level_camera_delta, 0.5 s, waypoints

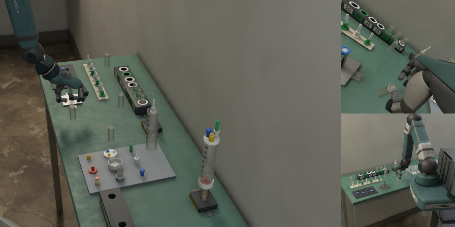R -296 908 1392, 0 100 0, 99 0 13, 17, tips 17 24 107, 17 70 108, 6 43 74. Base. Camera 980, 3 56 83, 100 -6 0

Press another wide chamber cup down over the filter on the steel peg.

R500528500500500500499t500500500i500500500m500500500 B500500500
